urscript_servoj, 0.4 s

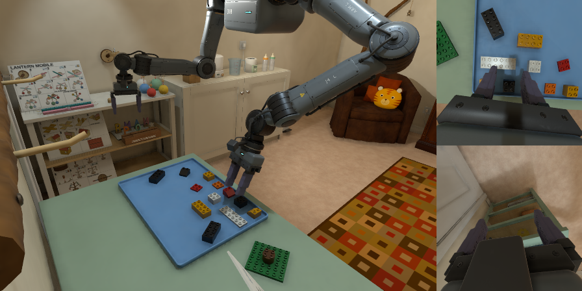R joints 10 -1 1 92 8 -99 82, 497 -247 943, 5 5 -100, -100 2 -5, 94. L joints -28 64 -22 114 -17 -42 -99, 302 382 874, 38 4 -92, 9 -100 -1, 47. Torso joints 594. Base. Camera 670 964 1357, -42 -79 -45, -89 45 2
servoj([0.1672, -0.0244, 0.0232, 1.6094, 0.1396, -1.7277, 1.4321]) # right
rq_move(0) # right
servoj([-0.4865, 1.1131, -0.3848, 1.9913, -0.3040, -0.7285, -1.7266]) # left
rq_move(128) # left
set_torso([0.594])
set_base([0.000, 0.000, 0.0000])

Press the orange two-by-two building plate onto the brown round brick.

servoj([-0.3730, 0.8992, -0.5803, 2.0401, -0.1071, -0.9843, -1.8880]) # left
